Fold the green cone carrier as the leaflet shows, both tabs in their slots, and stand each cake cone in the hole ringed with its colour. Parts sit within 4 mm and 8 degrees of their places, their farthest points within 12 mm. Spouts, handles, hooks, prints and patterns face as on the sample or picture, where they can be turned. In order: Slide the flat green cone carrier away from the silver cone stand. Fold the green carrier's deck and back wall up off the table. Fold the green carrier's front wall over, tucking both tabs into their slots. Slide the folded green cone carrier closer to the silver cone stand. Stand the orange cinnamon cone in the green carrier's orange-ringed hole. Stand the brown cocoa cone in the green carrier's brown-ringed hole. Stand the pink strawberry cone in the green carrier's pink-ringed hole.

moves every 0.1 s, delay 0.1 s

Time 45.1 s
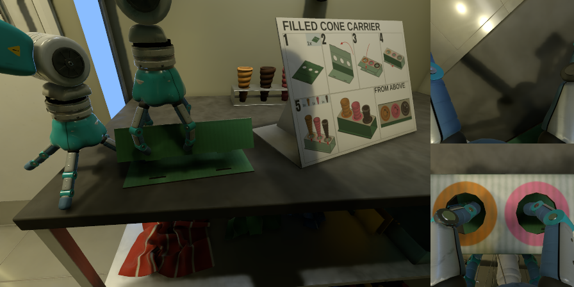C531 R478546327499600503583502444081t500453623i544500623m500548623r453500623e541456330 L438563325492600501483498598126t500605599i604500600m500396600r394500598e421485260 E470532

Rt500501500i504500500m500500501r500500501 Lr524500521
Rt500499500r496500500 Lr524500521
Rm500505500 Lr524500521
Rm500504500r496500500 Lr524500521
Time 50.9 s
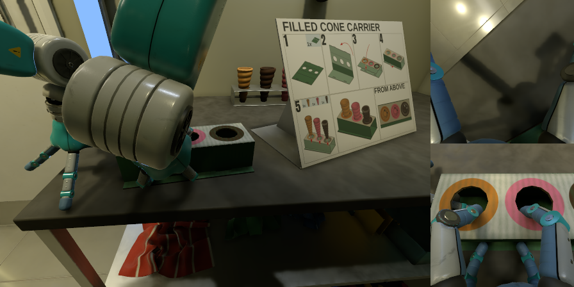C531 R480553320487571569579550464071t500456623i540500623m500540623r459500623e516458318 L438564325492600501483498598126t500605599i604500600m500396600r394500598e421485260 E470532

R500503501
R500503501
R500503501
hold
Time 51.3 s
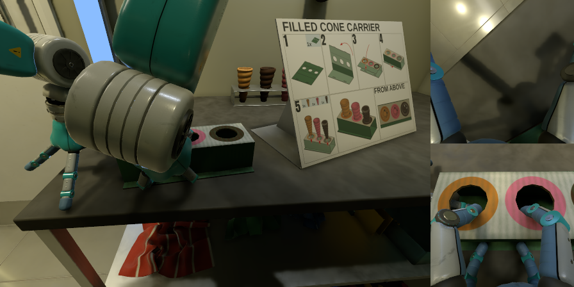C531 R480554320486571569579550464072t500455623i540500623m500540623r459500623e516459318 L438564325492600501482498598126t500605599i604500600m500396600r394500598e421485260 E470532

hold
R500498501497500499500t500502500
R501494501494500498500t500501500i499500500
R501489502492500498500t500499500i501500500m500501500r499500500e512482505
R501484504489500498500t500497500i503500500m500503500r497500500e517478506
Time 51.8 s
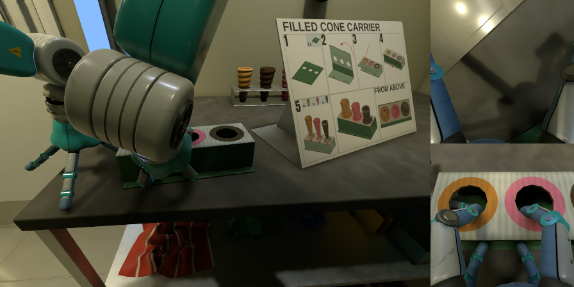C531 R480552319488575565579547461071t500455623i540500623m500540623r459500623e519455319 L438564325493600501483498598126t500605599i604500600m500396600r394500598e421485260 E470532

R502480505486500497500t500494500i509500500m500508500r492500500
R503478506483500496500t500497500
R503478506482500496500
R504480508483500497500
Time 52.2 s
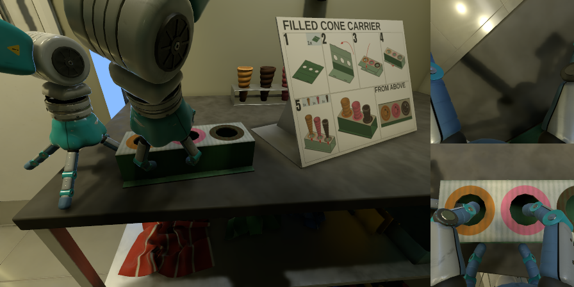C531 R481543321492588546581533452082t500451623i547500623m500547623r453500623e531444323 L438563325492600501483498598126t500605599i604500600m500396600r394500598e421484260 E470532

R509488515483499498500
R514496522485499498500 L497514495
R513502520489500498500e522503508 L498508496496500508500
R509506514494500498500 L500502497497500504500
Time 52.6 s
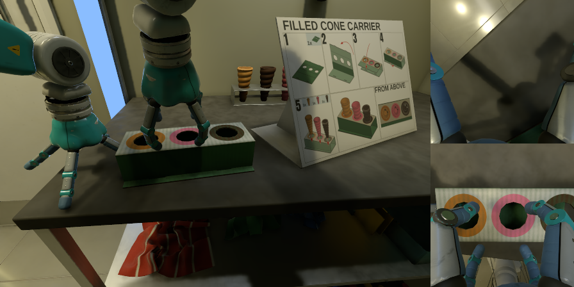C531 R486539327495597525582518446083t500451623i548500623m500548623r452500623e544443328 L438563325493600500483498598126t500605599i604500600m500396600r395500599e421484260 E470532

R504508507497500499500 L500497498498500502500
R501509502 L498493499499500501500r518500514
R502511500 L492495498r512500509
R501512501 L484497497r503500502
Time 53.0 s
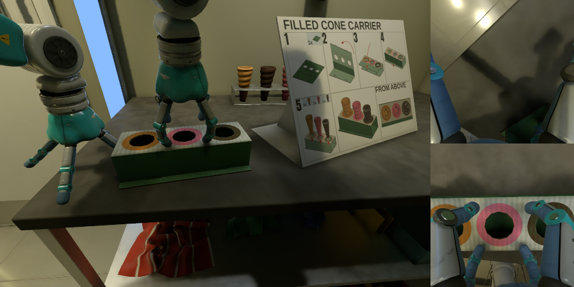C531 R487542329495598520582515445083t500451623i548500623m500547622r451500623e546444328 L439560325498600500483500599126t500605599i604500600m500396600r410500614e419483259 E470532

R501512507m500502501 L475494495r497500497
R499511515m500502502 L470489495r492500493
R498510527 L468482495500500500500r486500487
R498510534m500501503 L469478495500500497500r483500484
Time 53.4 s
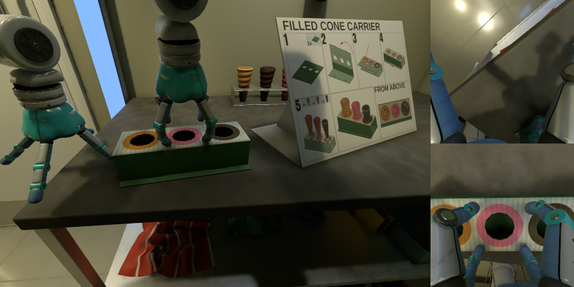C531 R486542333495598518583514445084t500451623i548500623m500549622r452500622e547447330 L428556323495600500483500599126t500605599i604500600m500396600r412500615e410479256 E470532

R498509538m500501503 L476481496500500497500r485500485
R497509539 L484487498500500497500
R497510539503500500500r499500501 L493493500
R497510538r499500501 L498497501
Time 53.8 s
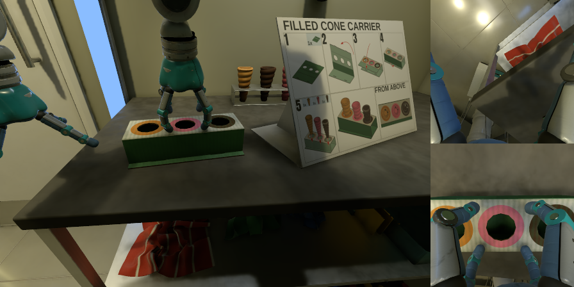C531 R484542348496598518582513445087t500451623i548500623m500552623r452500623e546451331 L418549321500600500483500598126t500605599i604500600m500396600r398500603e403475253 E470532

R496510538m500497502
R497510539m500495502
R497510539m500494502
R496510538m500493502
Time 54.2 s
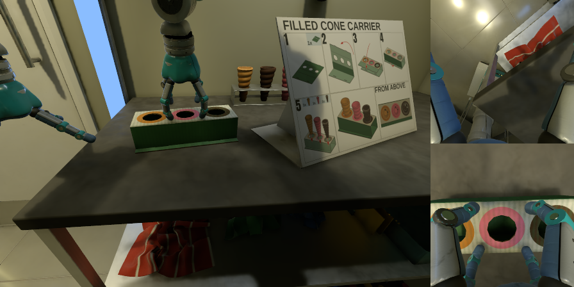C531 R481542363497598518582513445088t500451623i548500623m500553623r451500623e544458331 L418549321500600500483500598126t500605599i604500600m500396600r397500602e403475253 E470532

R496510536m500492502
R497510533
R498511526m500491501r502500500
R499509518m500491501
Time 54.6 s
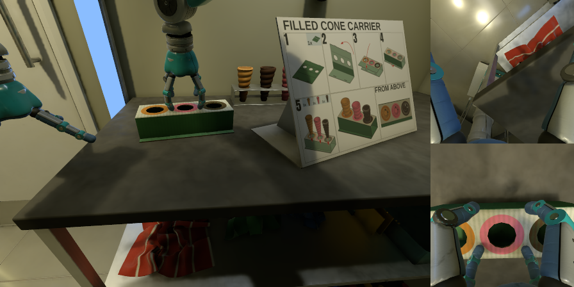C531 R479542377497598518582513445087t500451623i548500623m500552624r449500623e538465330 L418549321500600500483500598126t500605599i604500600m500396600r397500602e403475253 E470532

R501503511502500500500m500490501
R502496505501500500500m500490501r504500500
R501490501500499501500
R501485499500499501500m500500499r502500500
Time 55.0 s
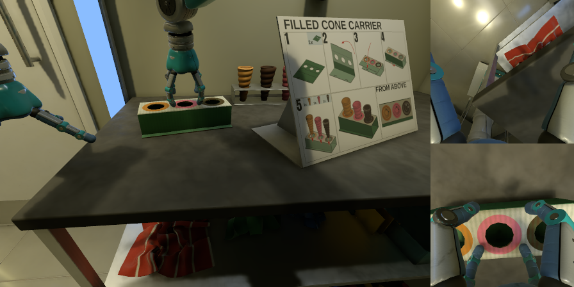C532 R480541380497598518582512445079t500451623i548500623m500544624r451500623e538466330 L418549321500600500483500598126t500605599i604500600m500396600r397500601e403475252 E470532

R501489498500500500500m500505499r499500500
Rr499500500
hold
hold
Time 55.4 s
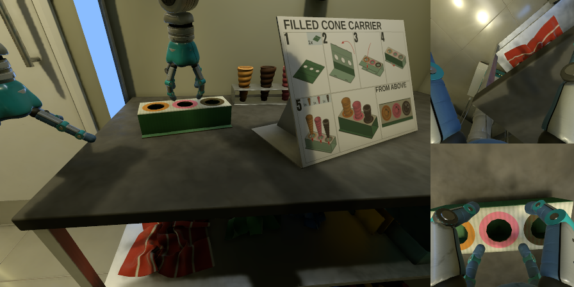C532 R480538380497598517583512445082t500451623i548500623m500547624r452500623e538464330 L418549321500600500483500598126t500605599i604500600m500396600r397500601e403475252 E470532

hold
Rm500501500
R500498499
R501498498 L501498498
R501498497 L501498498
